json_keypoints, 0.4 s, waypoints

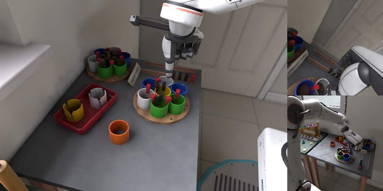R 544 -107 103, 0 -6 -100, 9 -99 6, 23, tips 21 36 177, 21 98 178, 9 62 103, -14 57 91, -30 55 84. Base. Camera 432 476 493, 25 -70 -67, -93 -37 5
{"arm": {"points": [543.6, -100.6, 222.9, 542.0, -85.8, 101.9, 545.9, -128.6, 104.3], "thumb": [20.8, 35.5, 176.6], "index": [21.4, 97.7, 178.3], "middle": [8.8, 61.9, 103.3], "ring": [-14.1, 57.2, 90.8], "little": [-30.5, 55.4, 84.1]}, "base": [0.0, 0.0, 0.000]}

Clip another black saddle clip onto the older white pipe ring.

{"arm": {"points": [541.5, -170.1, 186.3, 539.7, -156.0, 65.2, 543.7, -198.9, 67.9], "thumb": [21.0, 35.5, 176.8], "index": [20.9, 97.7, 178.3], "middle": [8.7, 62.1, 105.0], "ring": [-14.3, 57.3, 93.1], "little": [-30.3, 55.5, 83.7]}, "base": [-0.1, 0.0, 0.000]}
